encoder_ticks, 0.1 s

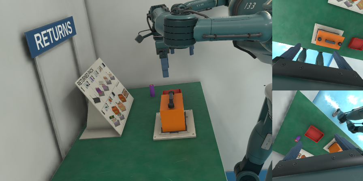R joints 6 97 -6 119 -83 85 -23, 345 -406 248, 3 3 -100, -78 63 0, 110. L joints 97 14 -88 95 97 -94 82, 416 -8 283, 0 0 -100, 0 -100 0, 110. Torso joints 458. Base. Camera 366 1053 593, 16 -93 -34, -98 -11 -15
2121,3151,1977,3404,1104,3011,1787,110,3151,2208,1052,3132,3153,984,2977,110,458,0,0,2048

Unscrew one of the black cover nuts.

2182,3103,1923,3403,1077,3041,1996,110,3152,2208,1053,3132,3154,983,2976,110,457,0,0,2048
